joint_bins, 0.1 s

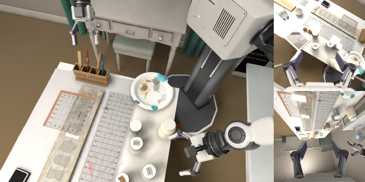R joints 141 16 106 62 -37 62, 605 -195 368, 34 65 -68, -83 55 12, 76. L joints 152 38 126 38 8 97, 543 333 326, 56 -24 -79, -29 -95 8, 96. Torso joints 737. Camera 717 348 961, -26 -38 -89, -86 52 3

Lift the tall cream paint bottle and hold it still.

123 121 118 117 123 146 202 115 134 117 139 106 98 255 128
